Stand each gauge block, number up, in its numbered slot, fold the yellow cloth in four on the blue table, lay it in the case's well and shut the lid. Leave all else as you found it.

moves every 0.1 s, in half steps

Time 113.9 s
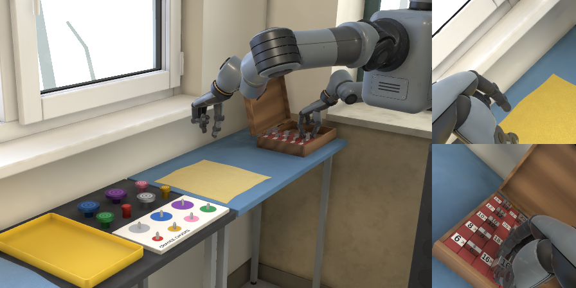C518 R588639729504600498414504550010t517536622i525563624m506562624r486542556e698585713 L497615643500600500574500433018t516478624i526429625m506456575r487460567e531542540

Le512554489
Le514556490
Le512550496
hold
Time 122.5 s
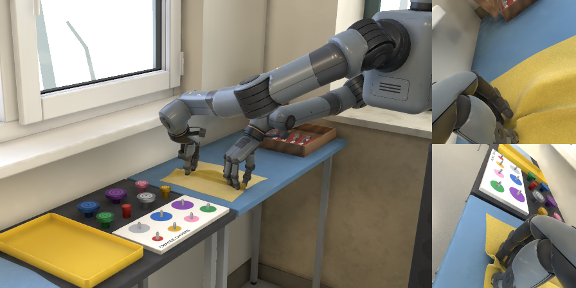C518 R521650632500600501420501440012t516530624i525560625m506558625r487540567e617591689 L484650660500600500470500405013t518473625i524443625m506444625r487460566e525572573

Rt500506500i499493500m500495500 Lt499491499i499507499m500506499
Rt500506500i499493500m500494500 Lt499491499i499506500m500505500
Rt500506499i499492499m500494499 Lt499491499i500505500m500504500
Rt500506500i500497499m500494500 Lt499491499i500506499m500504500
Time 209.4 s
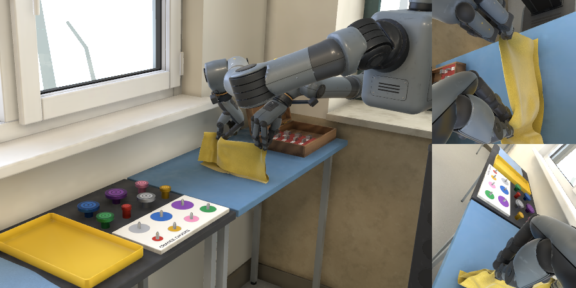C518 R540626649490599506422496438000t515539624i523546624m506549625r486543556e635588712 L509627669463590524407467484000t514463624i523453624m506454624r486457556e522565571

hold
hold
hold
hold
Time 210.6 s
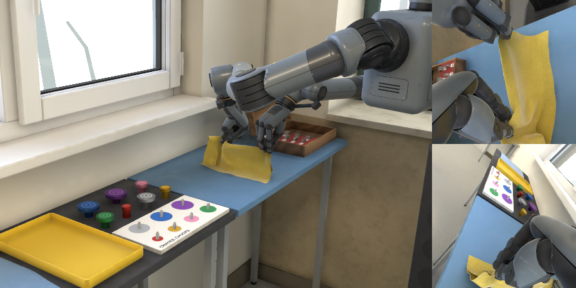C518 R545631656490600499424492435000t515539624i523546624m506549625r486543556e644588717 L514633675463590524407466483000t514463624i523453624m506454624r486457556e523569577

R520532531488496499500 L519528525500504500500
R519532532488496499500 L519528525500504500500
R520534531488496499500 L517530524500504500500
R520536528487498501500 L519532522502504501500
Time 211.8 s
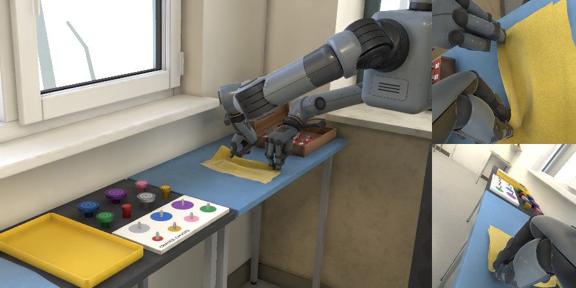C518 R553648668488597479427477436000t515538624i523546623m506548625r486543556e658587721 L522648686465590526406466490000t514463624i523453624m506454624r486457556e527577589

hold
R498498499t508540478 L498498499t509457476i498519489
R497498498t506530486i499490495m500489492r500499502 L496496499t507467484i499511494m500509493r500501502
R496496495t503507497i501508501m500505498r500499505 L494494498t504490495i501492501m500493499r500501505
R496496495t502490500i502517501m500516500r500497507 L494494498t503508499i502484501m500482501r500504507
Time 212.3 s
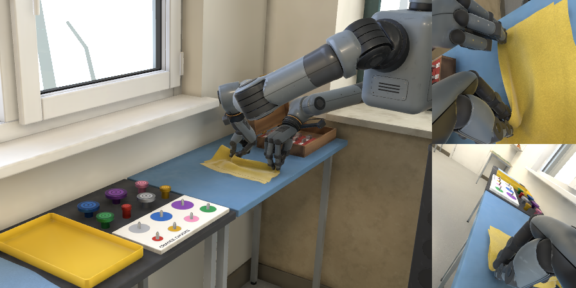C518 R553648668488597479427477436000t515539623i524549624m506551624r487542559e657587721 L521647685465590526406466490000t514462624i524451624m506451623r487458558e527577589

R495494497t502487500i502518501m500516500r500498507 L494494498t503511500i502483502m500482501r500502507
R495494497t501496501i501506500m500504501r500499505 L494490498t501504501i500495500m500494501r500500506
R497490498t500498500i500503500m500501500r500500503 L498476496t500503501i500498500m500498501
R500484500t500498500i500502500m500502500 L505464493501498498500t500502500i500498499m500499500
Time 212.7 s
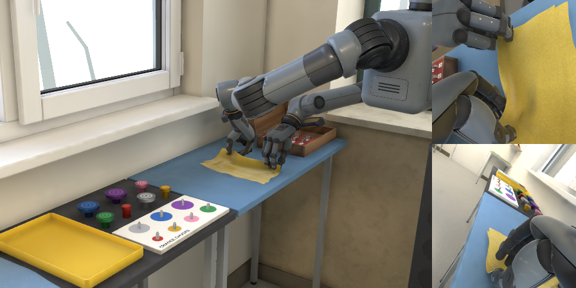C518 R552646667488597479427477436014t517532624i525562625m506562625r487540566e656587720 L520644685465590526406466490014t517468624i525438625m506437625r487460566e526575588

R502476504t500493500i501506500m500507500 L504462488503486495500t500508500i501492500m500493500
R502470504t500498500i500502500m500502500 L500468486503474492500t500502500i500498500m500499500
R498470506500506500500t500495500i500504500m500504500 L496478485502468489500t500505500i500496500m500496500
R494474508499512497500t500498500i500502500m500502500 L492486487504466488500m500497500
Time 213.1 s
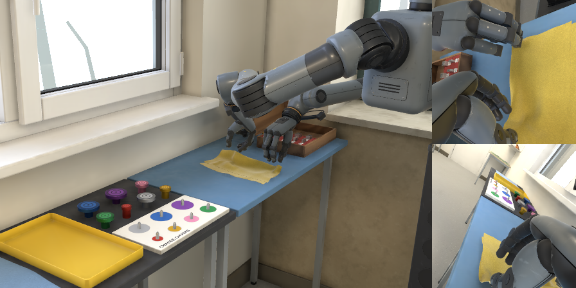C518 R552640668487597479426477437023t517527624i525567625m506567625r487540566e658586722 L520637682466591523408472474023t517473624i525433625m506433625r487459567e525574582

R493482510499516497500t500497500i500503500m500503500 L492494487504464488500i500497500
R490488510499518497500t500498500 L492496487504466488500
R490494510501518496500m500501500 L490496486505466489500
R490494510501518496500 L492498487504466491500e503498471
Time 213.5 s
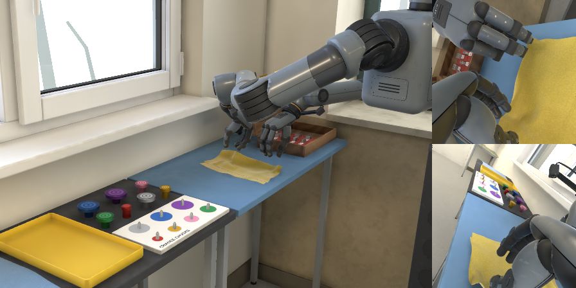C518 R550638670488597481418479447029t517524623i526570625m506570625r487540566e659587721 L518636679469594516416481449029t517476623i526430625m506430625r487459567e526575575

R492496509499518497500 L492498487504466491500
R490498508499518497500 L494498488505466489500
R489500509499518497500 L494500488504466488500
R490500510499518497500i500501500m500501500 L494500488504466488500t500501500i500499500
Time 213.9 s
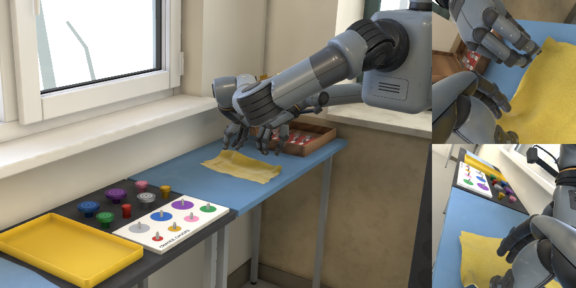C518 R548637672488598482411481459030t517524623i526570625m506570625r487540566e660590718 L517636676473596511431489428029t517476623i526430625m506430625r487459567e528575570

R489500509499518497500 L495500489504468491500
R489500509501520496500t500499500 L497500491504466491500i500499500m500499500
R489500509501520496500 L497500491505466489500t500501500
R489502509499518497500t500499500i500501500m500501500 L498502489505466489500t500501500i500499500m500499500
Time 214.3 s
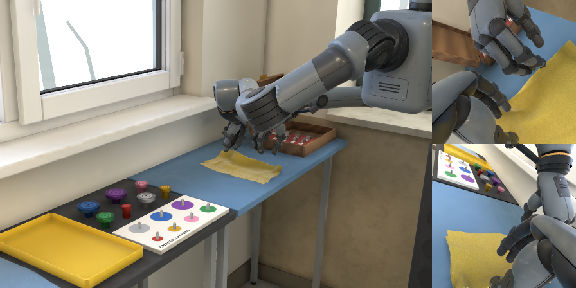C518 R545637674488598483405484473031t517523623i526571625m506571625r487540566e660594714 L516636674479597507451496413031t517477623i526429625m506429625r487459567e530577564

R488502511499518497500 L498502492504466491500
R489502509499518497500t500499500i500501500 L500504493502466489500t500501500i500499500m500499500
R489504509499518497500 L501504491504466488500
R488504511501518496500t500498500i500501500m500501500 L501504491505466489500t500502500i500499500m500499500
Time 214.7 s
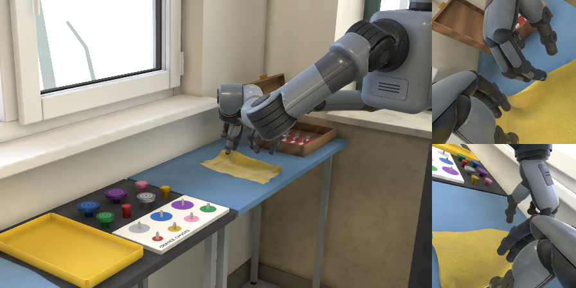C518 R543638677488598484402486486033t516522623i526572625m506571625r487540566e659597710 L516637672485599505476501403033t517478623i526428625m506428625r487459567e534581560

R486502510501518496500 L501504491504466491500t500501500
R487504508499518497500i500501500m500502500 L501504491504468491500t500502500i500499500m500499500
R486504510499518497500i500501500m500501500 L503506492504468491500t500501500
R488504511501518496500t500498500i500501500m500501500 L503504492504466491500t500501500i500499500m500498500
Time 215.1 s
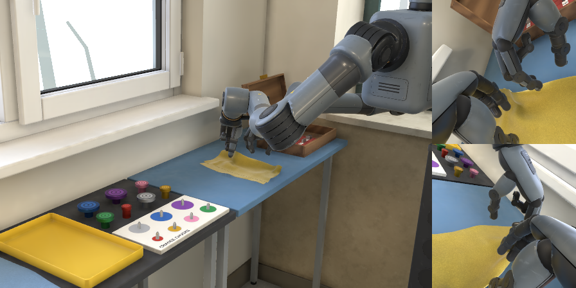C518 R540638678489598485401488498035t516521623i526573625m506573625r487540566e656600706 L516638670491599505498505400035t517479623i526427625m506427625r487459567e540586557

R486504510501518496500i500501500 L506506492504466488500t500501500i500499500m500499500
R486504510499518497500i500502500m500502500 L506506492504466488500t500502500i500498500m500499500
R486504510499518497500 L505506493504466491500i500499500m500499500
R486506510499518497500t500498500 L505506493504466491500i500499500m500498500
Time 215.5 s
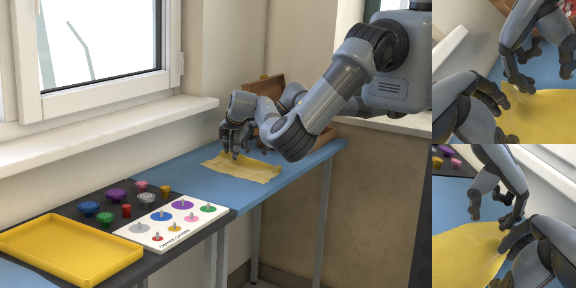C518 R536640681490599486401492514039t516519623i526575625m506575625r487540566e653602702 L518639668499600507529507404039t517481623i526426625m506426625r487459567e547592555

R486506510499518497500i500501500m500501500 L506506492502466489500i500499500m500499500
R487504508501518496500i500501500m500501500e482502490 L506506492502466489500t500501500i500498500m500499500
R487504508501516496500 L507508493504466491500
R487504508499514497500i500501500m500501500 L506508495504466491500t500502500m500499500
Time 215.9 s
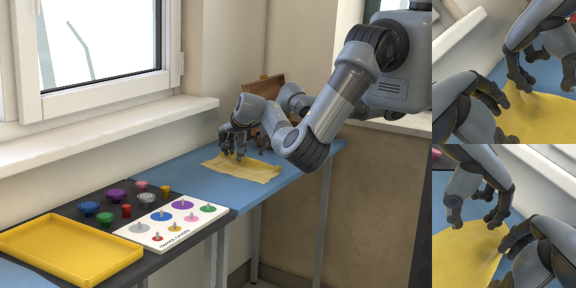C518 R533641683491599487404495527041t516518623i526576625m506576625r487540566e650603700 L519641667505599510553506415041t517482623i526424625m506424625r487459567e555599555

R491504506501510498500 L506504495503472492500
R494502505501508498500 L505504496502480494500
L504502498501488496500
L501502498
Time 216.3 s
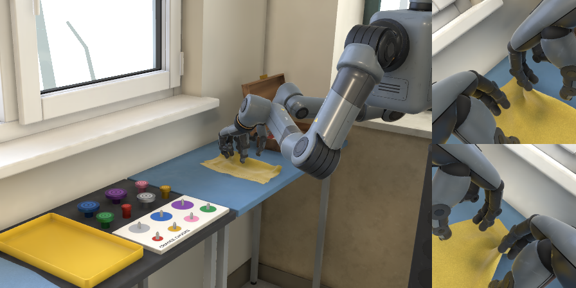C518 R532641684491599488406496533042t516518623i526576625m506576625r487540566e648603698 L520641666508599513566504425043t517483623i526424625m506424625r487459567e561602556

hold
hold
R492512497498492499500 L501514498
R483526493498486499500 L499530497
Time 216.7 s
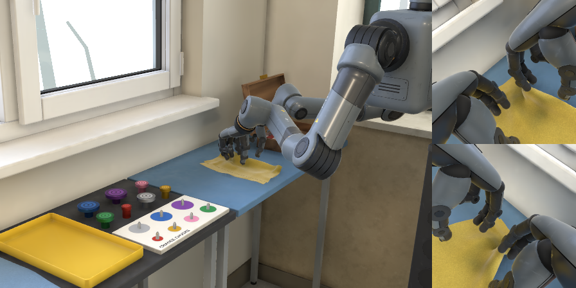C518 R531643684492599487404497529042t516518623i526576625m506576625r487540566e647603698 L520644666508599512567504426043t517483623i526424625m506424625r487459567e561602556

R483536493499488497500 L499538497499498497500
R487540494499490497500 L499538497
R494530498 L499528497
R500518500 L500516500
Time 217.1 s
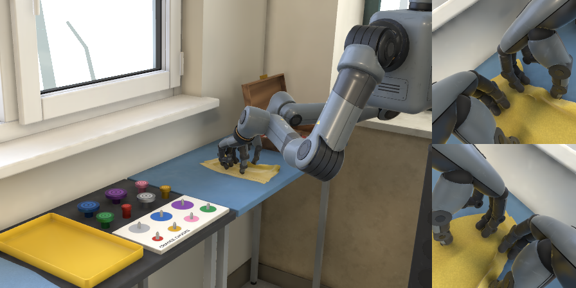C518 R528650683494599487403497523042t516518623i526576625m506576624r487540566e644602698 L520650665509599512567503426043t517483623i526424625m506424625r487459567e563604557

hold
Rt501499500 L500506500
hold
Lm500499500
R502510501t501498501
hold
Rt500501501i500497500m500498501 L500508500t501497501i500503500m500503500
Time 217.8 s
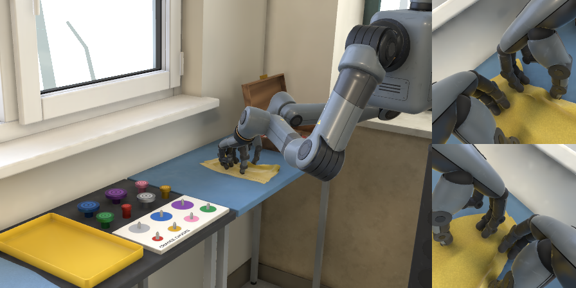C518 R528650683494599487403497523042t517518624i526576625m506576624r487540566e644602698 L520650665509599512567503426043t516483623i526424625m506423625r487459567e563604557

R502512501t500505500i500495500m500495500 Lt500495501i499506500m500505500
Ri500495500 Lt500495500m500505500
Rt500506500i499495500m500495500 Lt500494500i499506500m500505500
Ri499495500m500495500 Lt500494500i499506500m500505500
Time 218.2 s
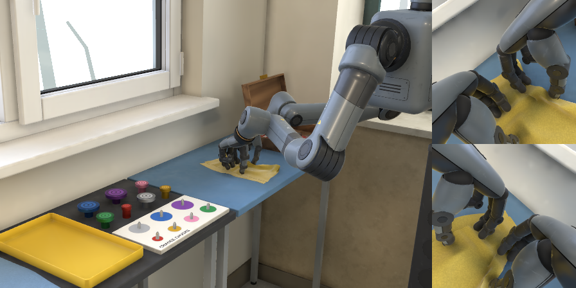C518 R528650683494599487403497523036t517520624i526572625m506572624r487540566e644602698 L520650665509599512567503426035t516480624i526429625m506428625r487459567e563604557

Rt500506500i499494500m500495500 Li499506500m500505500
Rt500506500i499494500m500495500 Lt500495500i499506500m500505500
Rt500507499i499494499m500495500 Lt500494500i499506500m500505500
Rt500507499i499494499m500495500 Lt500494500i499507500m500505500
